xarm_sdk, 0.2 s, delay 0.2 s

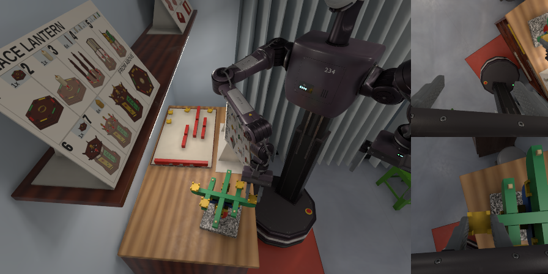R 535 25 1023, 37 20 -91, 48 -88 0, 34. L 458 305 1337, 0 1 -100, 0 -100 -1, 110. Base. Camera 981 235 1806, -50 -52 -69, -70 71 -3
right.set_servo_cartesian([535.0, 24.7, 1022.5, -179.8, -24.8, 28.6])
right.set_gripper_position(259)
left.set_servo_cartesian([458.3, 305.4, 1337.3, -179.6, -0.2, 0.1])
left.set_gripper_position(850)
base.move(0.0, 0.0, 0.0)

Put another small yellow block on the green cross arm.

right.set_servo_cartesian([534.2, 24.8, 1013.4, -179.8, -24.8, 28.6])
right.set_gripper_position(1)
left.set_servo_cartesian([458.3, 305.3, 1337.3, -179.7, -0.3, 0.1])
base.move(0.0, -0.1, 0.0)
